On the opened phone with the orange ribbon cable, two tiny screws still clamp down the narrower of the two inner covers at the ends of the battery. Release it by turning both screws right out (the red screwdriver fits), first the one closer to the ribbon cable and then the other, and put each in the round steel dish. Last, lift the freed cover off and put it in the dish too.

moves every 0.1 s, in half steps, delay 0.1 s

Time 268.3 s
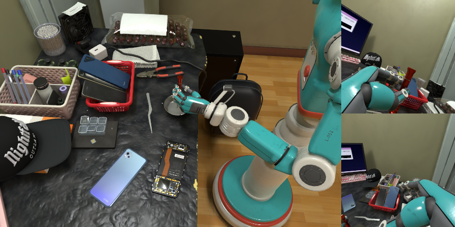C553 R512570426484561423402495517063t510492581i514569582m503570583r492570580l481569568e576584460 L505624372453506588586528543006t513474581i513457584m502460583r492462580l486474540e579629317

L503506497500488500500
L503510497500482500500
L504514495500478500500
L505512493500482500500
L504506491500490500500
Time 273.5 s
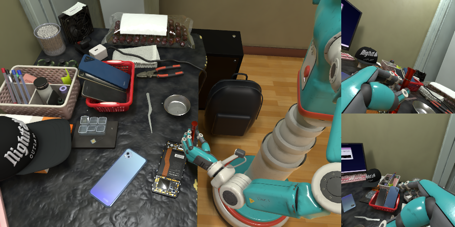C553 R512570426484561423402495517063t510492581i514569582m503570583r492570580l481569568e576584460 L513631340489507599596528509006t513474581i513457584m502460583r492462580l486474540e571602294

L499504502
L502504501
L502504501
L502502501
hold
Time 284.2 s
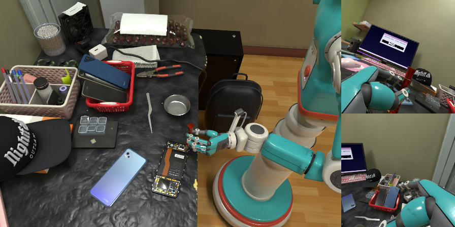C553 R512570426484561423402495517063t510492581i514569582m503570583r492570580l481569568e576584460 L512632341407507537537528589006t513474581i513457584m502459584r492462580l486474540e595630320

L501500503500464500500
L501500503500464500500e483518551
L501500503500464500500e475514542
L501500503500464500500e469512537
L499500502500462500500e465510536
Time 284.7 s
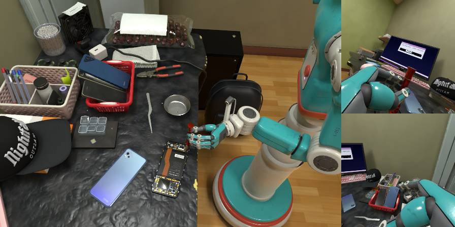C553 R512570426484561423402495517063t510492581i514569582m503570583r492570580l481569568e576584460 L511632341400507505507528596006t513474581i513457584m502459584r492462580l486474540e591634332

L499500502500462500500e461506534
L499502502500464500500e459502534
L499502502500466500500e461500530
L500500500502478501500
hold
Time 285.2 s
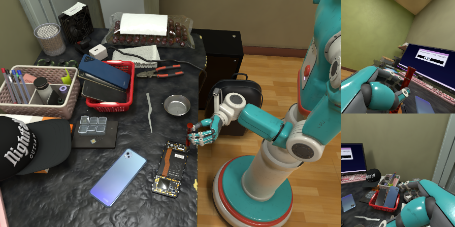C553 R512570427484561423402495517063t510492581i514569582m503570583r492570580l481569568e576584460 L511633341404507472475528593006t513474581i513457584m502459584r492462580l486474540e582635339

hold
L503502497500500500500
L503500497
L501492496
L501486496500502500500e492498488
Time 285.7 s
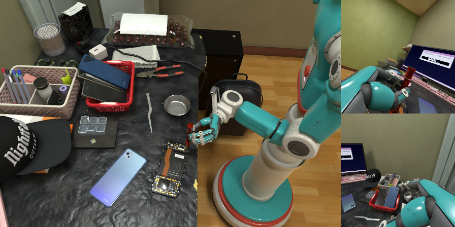C553 R512570426483561423402495517063t510492581i514569582m503570583r492570580l481569568e576584460 L511632341404507472475528593006t513474581i513457584m502459583r492462580l486474540e582635339

L503484497500514500500e500498472
L504488495500528500500
L507492494499548502500
L507494492499564502500
L506496489500574500500
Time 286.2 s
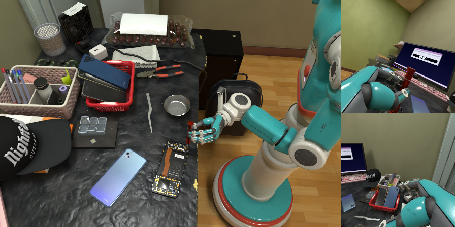C553 R512570426484561423402495517063t510492581i514569582m503570583r492570580l481569568e576584460 L512629341400507504506528596006t513474581i513457584m502459583r492462580l486474540e587632324

L504500489500582500500
L504500489500584500500e489418382
L502500490500584500500e470408399
L501498492500584500500e455406423
L498500493500584500500e442414446
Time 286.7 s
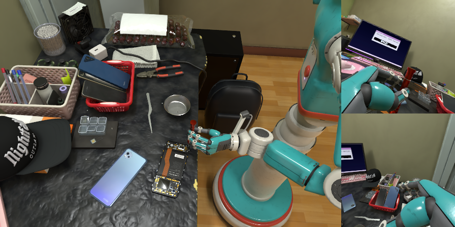C553 R512570426484561423402495517063t510492581i514569582m503570583r492570580l481569568e576584460 L513629341431507572571529564006t513474581i513457584m502459583r492462580l486474540e584611296

L498502495500582500500
L498502495502574501500
L500502496501560498500
L501502498501544498500
L503500499501524498500
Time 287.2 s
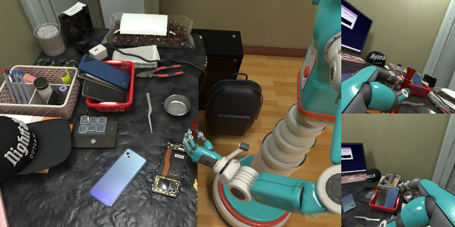C553 R512570426484561423402495517063t510492581i514569582m503570583r492570580l481569568e576584460 L513631340485507599595528513006t513474581i513457584m502459583r492462580l486474540e571601293

hold
L504498501500502500500
hold
hold
L497500501
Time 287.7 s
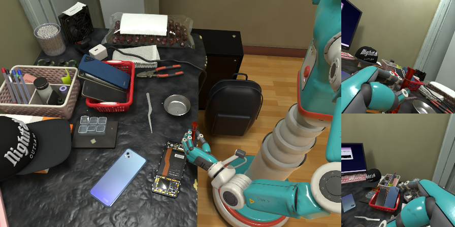C553 R512570426484561423402495517063t510492581i514569582m503570583r492570580l481569568e576584460 L513631340489507599596528509006t513474581i513457584m502459583r492462580l486474540e571601293

L494502500
L494502498
L498504499
L502506501
L504504501
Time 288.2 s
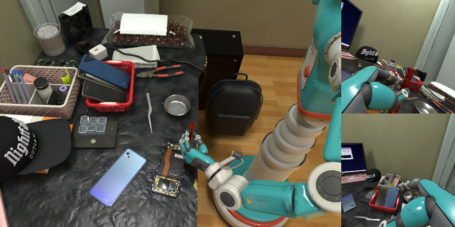C553 R512570426484561423402495517063t510492581i514569582m503570583r492570580l481569568e576584460 L512632339489507599596527509006t513474581i513457584m502459583r492462580l486474540e570603294

L504502501
hold
hold
L503500499498486499500
L504500500498470499500
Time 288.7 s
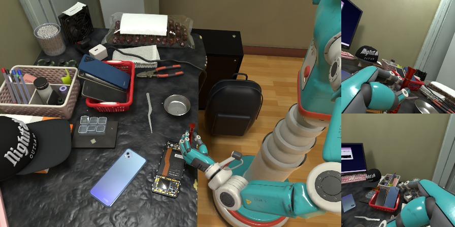C553 R512570426484561423402495517063t510492581i514569582m503570583r492570580l481569568e576584460 L512632339485507599595528512006t513474581i513457584m502459584r492462580l486474540e571603294

L507500503500464500500
L507502503500462500500
L506502502500462500500
L506500502500464500500
L505500504499464497500
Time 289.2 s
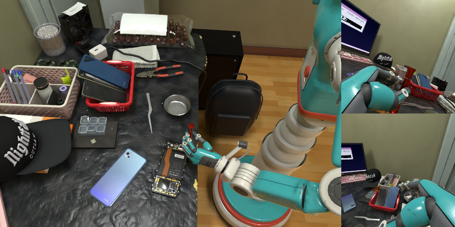C553 R512570426484561423402495517063t510492581i514569582m503570583r492570580l481569568e576584460 L512633340454507588586528543006t513474581i513457584m502459584r492462580l486474540e579607295

L505500504499462497500
L506500502500462500500
L506500502500464500500
L505500504500464500500e527542540
L505502504500464500500
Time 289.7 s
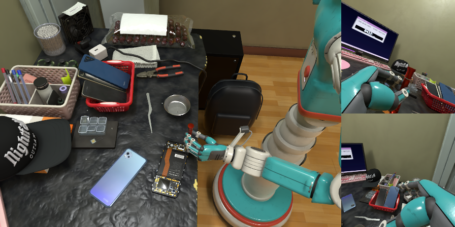C553 R512570426484561423402495517063t510492581i514569582m503570583r492570580l481569568e576584460 L512632340430507571569528566006t513474581i513457584m502459584r492462580l486474540e590618302

L503502503500462500500
L502500505500462500500
L502500505501464498500
L503500503501464498500
L503500503500464500500
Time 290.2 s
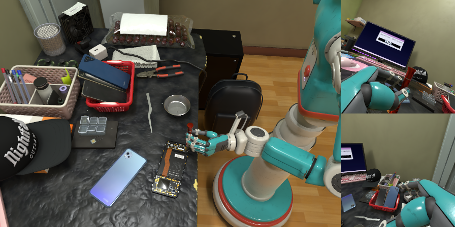C553 R512570426484561423402495517063t510492581i514569582m503570583r492570580l481569568e576584460 L511633341410508543544527586006t513474581i513457584m502459584r492462580l486474540e594628315

L503500503500464500500
L503500503500462500500
L501500503500462500500
L500500504500464500500e477514545
L500500504500464500500e468510535
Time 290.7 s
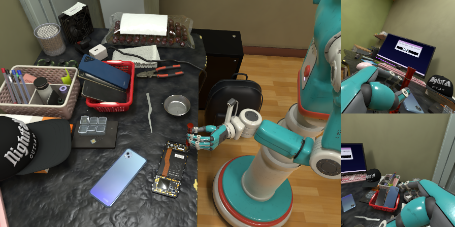C553 R512570426484561423402495517063t510492581i514569582m503570583r492570580l481569568e576584460 L511632341401508508510528596006t513474581i513457584m502459584r492462580l486474540e592633329

L501500503500464500500e464508533
L499502502500464500500e463508535
L500502500500464500500e459504534
L500502500500466500500e461502530
L500502500500478500500
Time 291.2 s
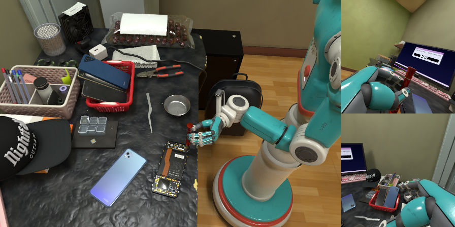C553 R512570426483561423402495517063t510492581i514569582m503570583r492570580l481569568e576584460 L511633341403507478481528594006t513474581i513457584m502459584r492462580l486474540e583635338

hold
hold
L501492496e493498495
L503486497502502501500e494498489
L503486497502514501500e503498475
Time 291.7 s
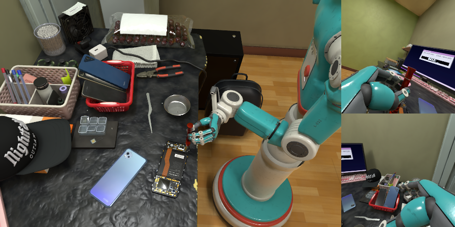C553 R512570426484561423402495517063t510492581i514569582m503570583r492570580l481569568e576584460 L511632341404507472475528593006t513474581i513457584m502459584r492462580l486474540e581635338

L504488495500528500500
L504492491500548500500
L504494489500564500500
L504496489500576500500
L502498490500582500500
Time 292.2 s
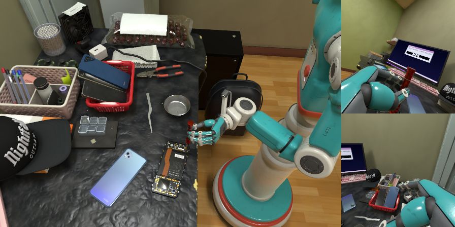C553 R512570426484561423402495517063t510492581i514569582m503570583r492570580l481569568e576584460 L511629341402508519520528594006t513474581i513457584m502459584r492462580l486474540e588629317

L502500490500584500500e488416386
L500500489499584502500e469406401
L497500490499584502500e456408425
L497500492500584500500e444418451
L496500494501580498500
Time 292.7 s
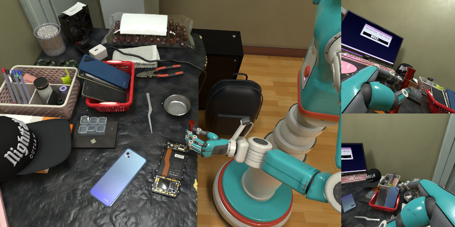C553 R512570426484561423402495517063t510492581i514569582m503570583r492570580l481569568e576584460 L512630340438507578576529558006t513474581i513457584m502459584r492462580l486474540e580606294

L494502493501574498500
L498504495501560498500
L501504498501544498500
L502504501500526500500
L504504501500510500500
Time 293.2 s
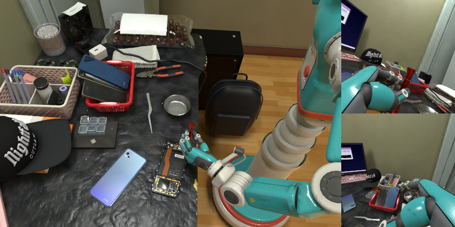C553 R512570426484561423402495517063t510492581i514569582m503570583r492570580l481569568e576584460 L511631339487508599596527510006t513474581i513457584m502459584r492462580l486474540e570601294

L504506501
L504506501
hold
hold
L502496501
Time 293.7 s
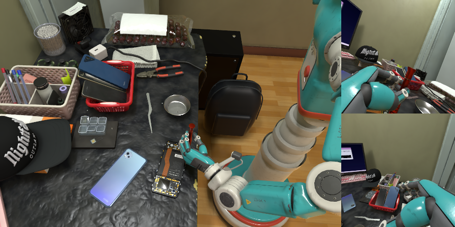C553 R512570426483561423402495517063t510492581i514569582m503570583r492570580l481569568e576584460 L512632339489508599596527508006t513474581i513457584m502459584r492462580l486474540e570603295

L502492501
L503494503
L505500504
L506504502
L504504501
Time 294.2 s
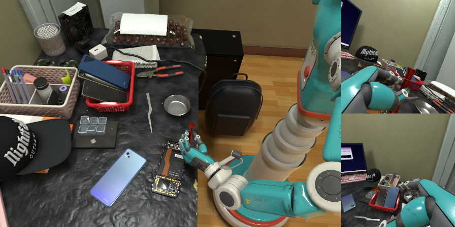C553 R512570426484561423402495517063t510492581i514569582m503570583r492570580l481569568e576584460 L512632340489508599596527509006t513474581i513457584m502459584r492462580l486474540e570602294

hold
L502502501
hold
hold
L504496501
L504492501
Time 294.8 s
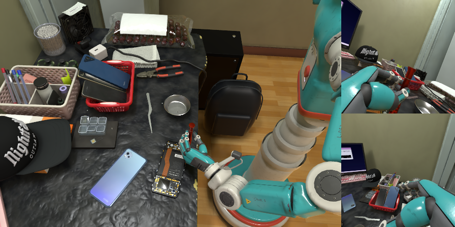C553 R512570426484561423402495517063t510492581i514569582m503570583r492570580l481569568e576584460 L512632340489508599596527509006t513474581i513457584m502459584r492462580l486474540e570603294

L503494499
L501498498
L503502499
L504504500
L504504501
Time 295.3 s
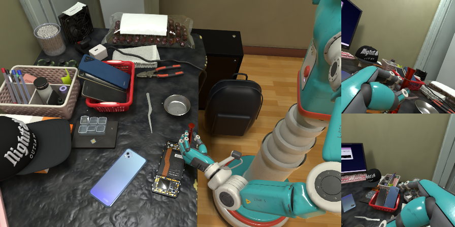C553 R512570426484561423402495517063t510492581i514569582m503570583r492570580l481569568e576584460 L512632339489508599596527509006t513474581i513457584m502459584r492462580l486474540e570603294

L502502501
hold
hold
L502496501
L504492501
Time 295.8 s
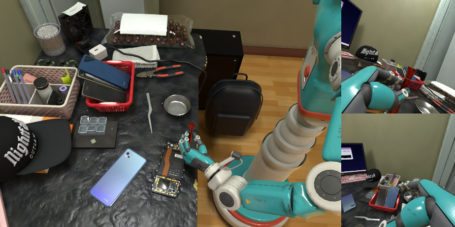C553 R512570426484561423402495517063t510492581i514569582m503570583r492570580l481569568e576584460 L511632340489508599596527509006t513474581i513457584m502459584r492462580l486474540e570603295

L504494500
L504498500
L504502500
L504504501
hold
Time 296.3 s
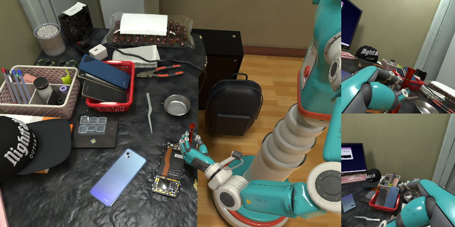C553 R512570426484561423402495517063t510492581i514569582m503570583r492570580l481569568e576584460 L512632339489508599596527509006t513474581i513457584m502459584r492462580l486474540e570602294

hold
hold
L504500501498484499500
L506500502498470499500
L507502503500464500500
